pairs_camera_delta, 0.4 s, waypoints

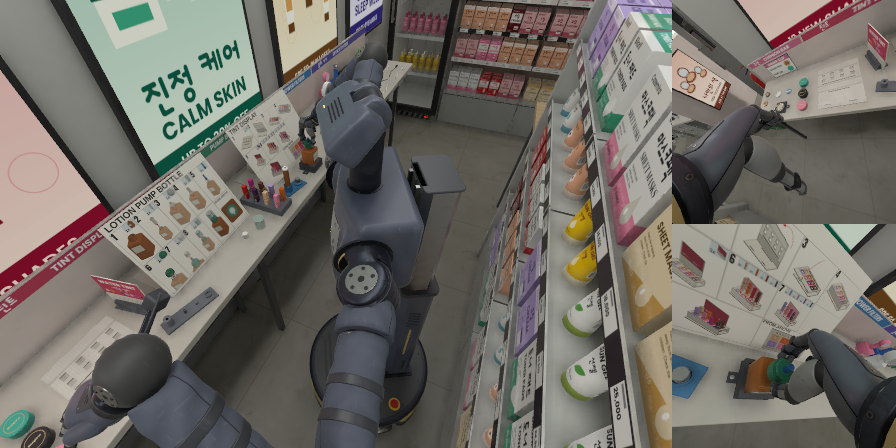R -123 -363 1429, 4 69 72, -71 -49 51, 37, tips 15 20 125, 23 73 126, 6 73 125, -10 41 66, -21 39 60. L -318 288 495, 3 69 72, 100 -7 3, 96, tips 15 12 123, 21 -106 124, 4 -106 125, -13 -107 122, -28 -104 102. Base. Camera 1731, -3 -69 -72

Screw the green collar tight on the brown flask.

R: position x=+1 y=-1 z=+1 rotation rx=-0.2 ry=-3.6 rz=-3.2 grip=-17 thumb thumb_x=+0 thumb_y=+9 thumb_z=-2 index index_x=+0 index_y=-4 index_z=-1 middle middle_x=+0 middle_y=-4 middle_z=-1 ring ring_x=+0 ring_y=+0 ring_z=-2 little little_x=+0 little_y=+0 little_z=-2 | L: position x=+1 y=+0 z=+0 | base forward=+0 left=+0 turn_left=+0.0
